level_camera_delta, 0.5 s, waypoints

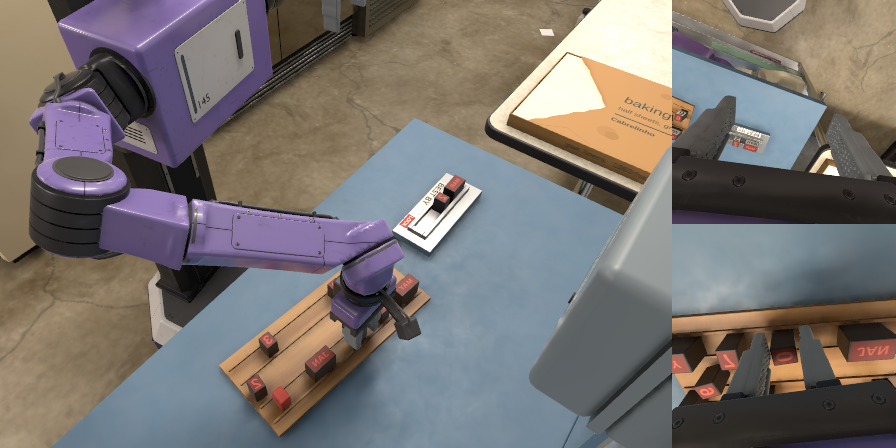R 40 735 399, 0 100 0, -65 0 -76, 32. L 18 463 892, 0 100 0, 47 0 89, 94. Camera 773, 0 76 64, 100 0 0

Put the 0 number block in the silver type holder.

R500497500500500500468 L500500500
